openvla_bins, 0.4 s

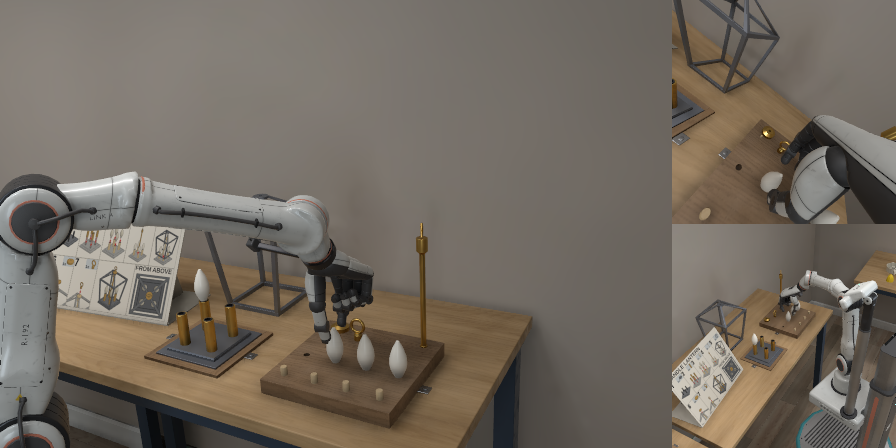R -5 204 1310, 5 95 31, 45 -30 84, 30, tips 21 31 176, 21 102 178, 9 62 105, -14 57 94, -31 55 85. Base. Camera 680, -6 -95 -31

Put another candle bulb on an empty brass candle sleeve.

129 134 130 128 128 128 54 128 128 128 128 128 128 128 128 128 128 128 128 128 128 128 128 128 128
